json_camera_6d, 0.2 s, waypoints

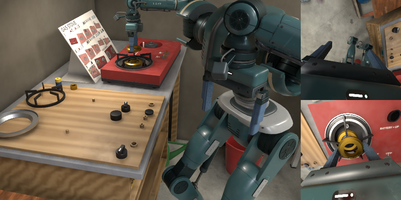R -81 -259 1355, 0 88 48, 15 -48 87, 73. L 167 34 597, 0 87 49, -64 -37 67, 110. Base. Camera 586, 0 -88 -48
{"right": {"position": [-0.081, -0.259, 1.355], "rotation": [-0.988, -0.074, 0.134, 0.153, -0.476, 0.866], "gripper": 0.073}, "left": {"position": [0.167, 0.034, 0.597], "rotation": [-0.765, 0.311, -0.564, -0.644, -0.373, 0.668], "gripper": 0.110}, "base": [0.000, 0.000, 0.000]}

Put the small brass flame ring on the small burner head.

{"right": {"position": [-0.067, -0.286, 1.403], "rotation": [-0.988, -0.072, 0.139, 0.156, -0.479, 0.864], "gripper": 0.063}, "left": {"position": [0.167, 0.034, 0.597], "rotation": [-0.772, 0.306, -0.557, -0.636, -0.372, 0.676], "gripper": 0.110}, "base": [0.000, 0.000, 0.000]}
